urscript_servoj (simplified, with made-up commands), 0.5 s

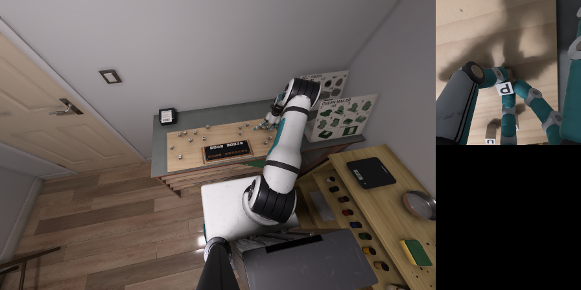R joints 31 65 75 0 40 126, 599 -322 864, 0 0 -100, -92 -39 0, 14, tips 0 -15 147, 107 -35 134, 8 11 146, -9 14 147, -111 -36 131. Torso joints 818. Base. Head -10 60. Camera 9 173 1748, 49 -9 -87, -17 -98 0
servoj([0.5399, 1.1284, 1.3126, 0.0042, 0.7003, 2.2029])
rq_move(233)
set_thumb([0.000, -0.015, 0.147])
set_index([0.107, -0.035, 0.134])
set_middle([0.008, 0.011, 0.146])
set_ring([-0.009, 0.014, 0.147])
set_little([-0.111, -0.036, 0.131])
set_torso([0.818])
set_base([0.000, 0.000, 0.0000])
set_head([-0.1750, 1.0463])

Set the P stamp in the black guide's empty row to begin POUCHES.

servoj([0.5057, 0.9530, 1.4959, 0.0043, 0.6913, 1.9549])
rq_move(255)
set_thumb([0.000, -0.007, 0.142])
set_index([0.101, -0.033, 0.139])
set_middle([0.004, 0.006, 0.143])
set_ring([-0.005, 0.005, 0.142])
set_little([-0.099, -0.032, 0.140])
set_head([-0.1770, 1.0465])
